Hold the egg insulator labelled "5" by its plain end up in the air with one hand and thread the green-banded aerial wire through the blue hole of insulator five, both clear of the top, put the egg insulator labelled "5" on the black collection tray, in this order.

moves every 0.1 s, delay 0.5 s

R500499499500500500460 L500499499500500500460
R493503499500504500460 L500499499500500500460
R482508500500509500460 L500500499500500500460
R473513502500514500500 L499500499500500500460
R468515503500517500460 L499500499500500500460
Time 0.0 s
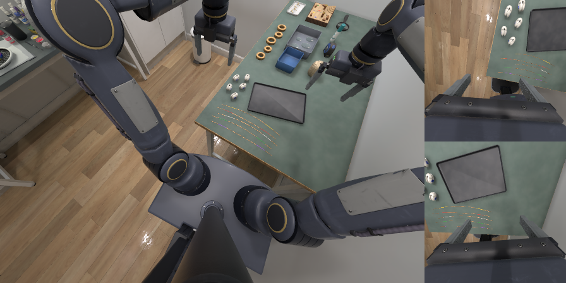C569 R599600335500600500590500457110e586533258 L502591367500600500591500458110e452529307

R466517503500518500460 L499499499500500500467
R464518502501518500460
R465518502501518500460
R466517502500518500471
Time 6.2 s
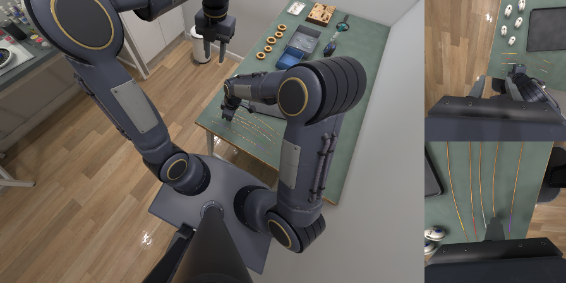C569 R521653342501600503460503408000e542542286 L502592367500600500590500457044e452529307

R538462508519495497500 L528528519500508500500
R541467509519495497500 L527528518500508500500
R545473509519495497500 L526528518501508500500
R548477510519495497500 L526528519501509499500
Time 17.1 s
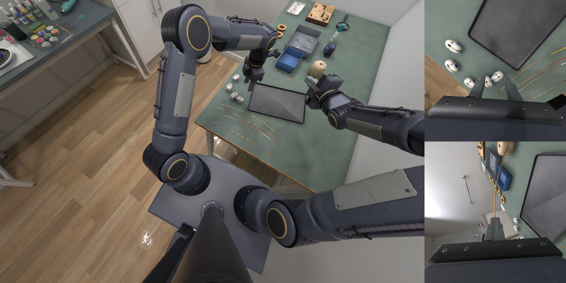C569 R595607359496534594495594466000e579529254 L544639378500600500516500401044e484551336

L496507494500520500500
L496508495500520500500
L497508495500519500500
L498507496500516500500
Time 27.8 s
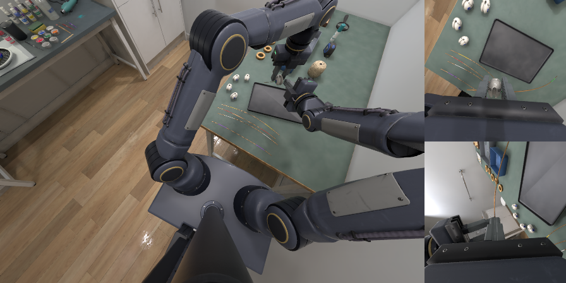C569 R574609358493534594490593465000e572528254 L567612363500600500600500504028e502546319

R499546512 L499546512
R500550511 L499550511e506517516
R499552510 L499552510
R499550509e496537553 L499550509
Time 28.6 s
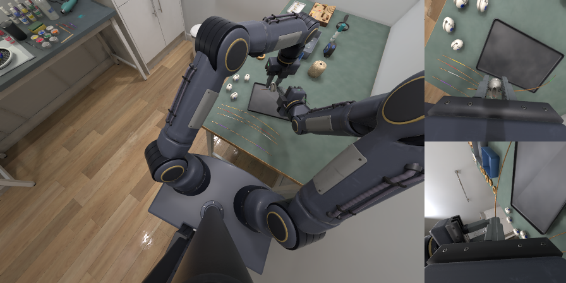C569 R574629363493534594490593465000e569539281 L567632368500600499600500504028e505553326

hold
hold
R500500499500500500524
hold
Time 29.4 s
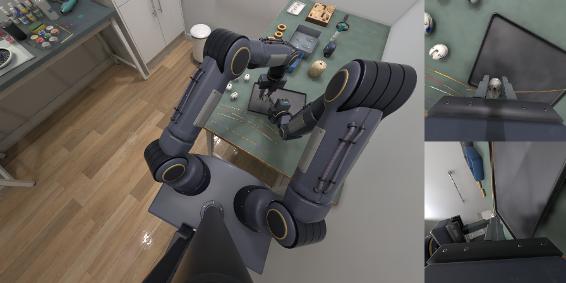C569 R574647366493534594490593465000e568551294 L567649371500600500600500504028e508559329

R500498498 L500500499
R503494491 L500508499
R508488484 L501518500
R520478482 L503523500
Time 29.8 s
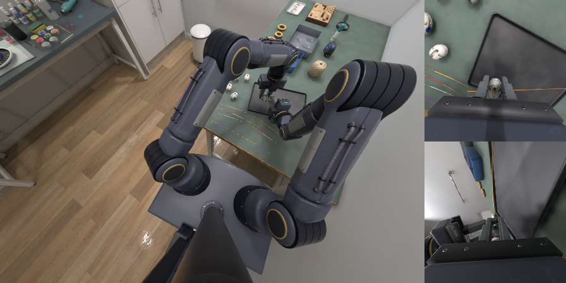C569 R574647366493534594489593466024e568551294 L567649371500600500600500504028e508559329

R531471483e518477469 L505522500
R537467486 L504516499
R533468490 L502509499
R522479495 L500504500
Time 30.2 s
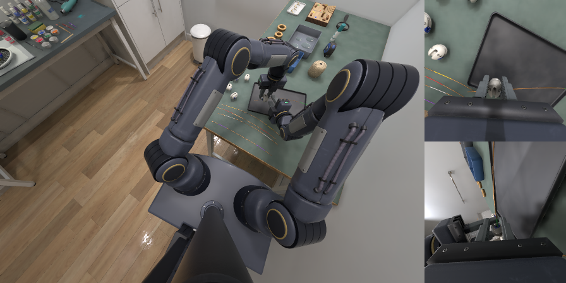C569 R575645363493534594490593465024e570548292 L567652371500600500600500504028e509561330

R508491498 L499501500
hold
hold
L499501499501500500518
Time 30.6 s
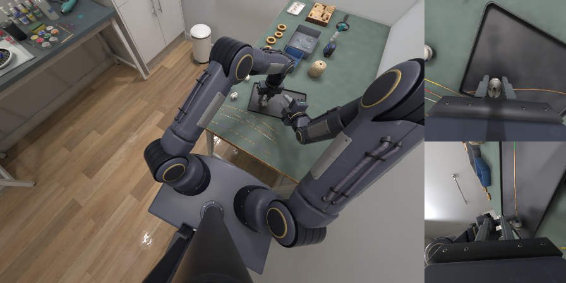C569 R588634357493534594489593466024e578539277 L569660371500600500600500504028e512566331

hold
hold
hold
hold
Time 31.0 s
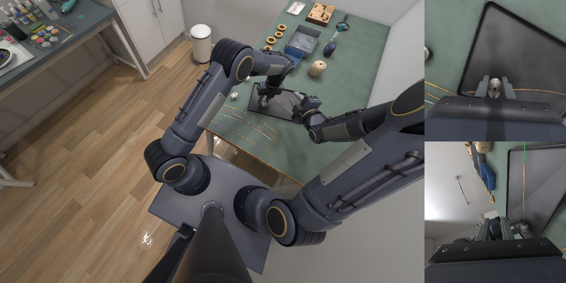C569 R592630356493534594489593465024e579538275 L569661371500600500600500504028e512566331

L499499500500500500500
R499499499 L499497500
L499489499
L499479499
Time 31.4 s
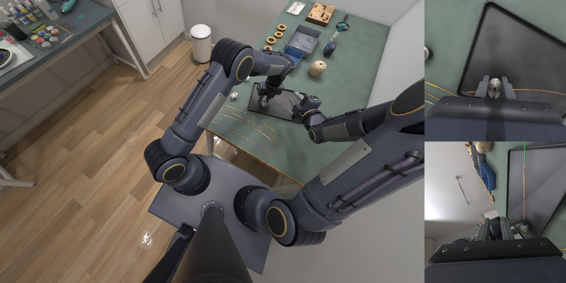C569 R592630356493534594489593466024e579538275 L569661371500600500600500504031e512566331

L499465499
L499455499
L499454499
L499461500
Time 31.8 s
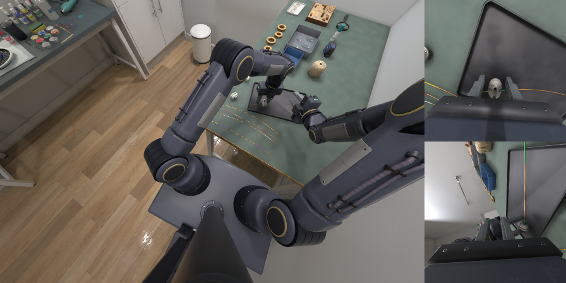C569 R592630356493534594489593466024e579538275 L569661371500600500600500504046e511565331

L499477499
hold
L499499499
hold
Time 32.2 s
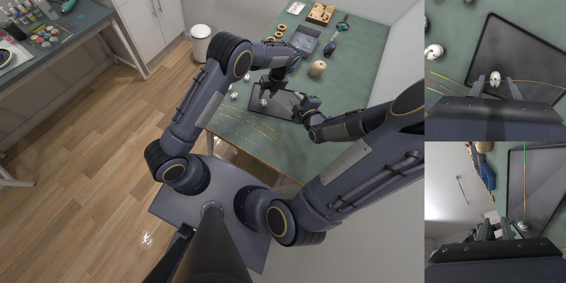C569 R592630356493534594489593466024e579538275 L569645371500600500600500504046e508558328

hold
hold
hold
hold
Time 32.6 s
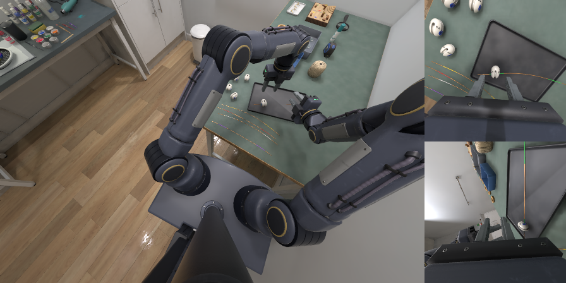C569 R592630356493534594489593466024e579538275 L569637371500600500600500504046e507557327

hold
hold
hold
hold
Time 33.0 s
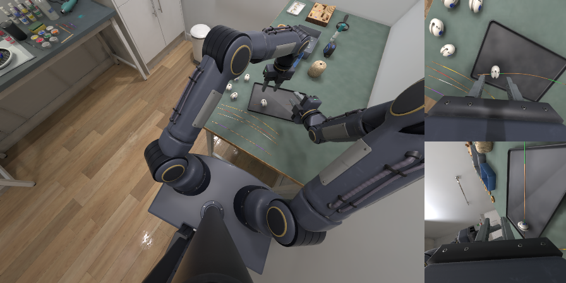C569 R592630356493534594489593466024e579538275 L569637371500600500600500504046e507557327

hold
hold
hold
hold
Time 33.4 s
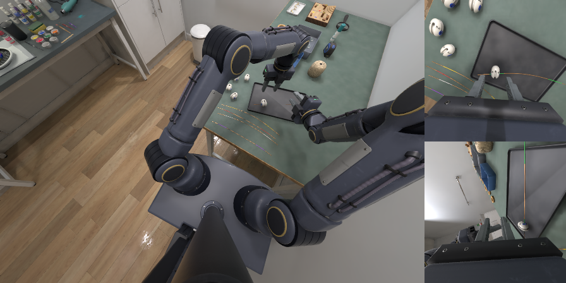C569 R592630356493534594489593466024e579538275 L569637371500600500600500504046e507557327

done
